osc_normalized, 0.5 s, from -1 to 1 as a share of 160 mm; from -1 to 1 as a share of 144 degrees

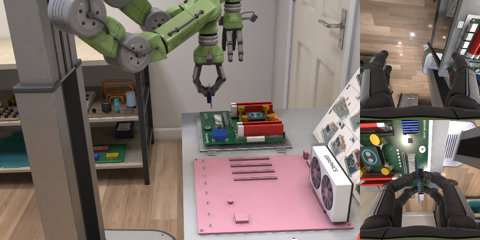R 352 90 121, 0 0 -100, -100 -7 0, 6, tips 18 -10 145, 18 12 146, -18 12 146, -18 -10 146. L 435 356 168, 0 0 -100, 13 -99 0, 126, tips 18 74 147, 18 -74 147, -18 -74 147, -18 74 147. Base. Camera 368 -1186 588, -8 91 -41, 100 7 -4

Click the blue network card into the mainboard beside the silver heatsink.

[-0.068, 0.066, -0.189, 0.000, 0.000, 0.000, 1.00, 0.000, 0.000, 0.000, 0.000, 0.000, 0.000, 0.000, 0.000, 0.000, 0.000, 0.000, 0.000, 0.000, 0.000, 0.000, 0.000, 0.000, 0.000, -1.00, 0.000, 0.000, 0.000, 0.000, 0.000, 0.000, 0.000, 0.000, 0.000, 0.000, 0.000, 0.000, 0.000, 0.000, 0.000]
